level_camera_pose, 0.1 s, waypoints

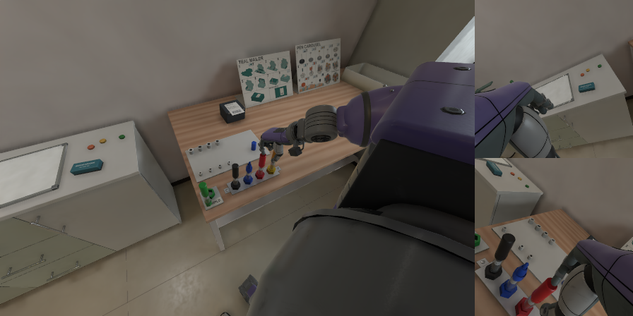R 110 424 368, -2 100 2, -67 -2 74, 17, tips 15 24 124, 15 69 124, 6 43 74, -10 40 66. L -469 134 18, 0 100 0, 71 0 -71, 96, tips 15 12 123, 21 -106 124, 4 -106 125, -13 -107 122. Base. Head -45 50. Camera 578, 0 77 64, 100 0 0
R527606342498600502433498574017t500500500i500500500m500500500r500500500 L383533255500600500571500429096t500500500i500500500m500500500r500500500 B500500500 E500500

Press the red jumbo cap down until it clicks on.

R528609342500600500433500575018t499500500i500503502m500500501r500500499 E501500
